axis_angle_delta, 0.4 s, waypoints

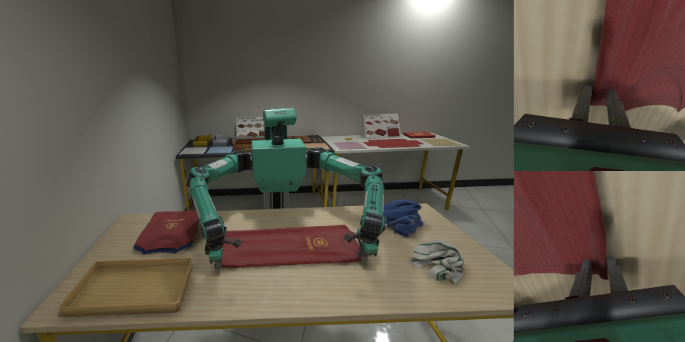R 723 -318 23, -26 0 -97, 97 0 -26, 24. L 723 300 24, -25 0 -97, -97 0 25, 24. Base. Camera 1690 -150 797, -94 1 -35, 2 100 -3

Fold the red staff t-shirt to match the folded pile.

right position: 1.4 0.2 5.6
left position: 1.4 0.0 5.6; rotation: 0.44 -0.90 -0.03 0.1
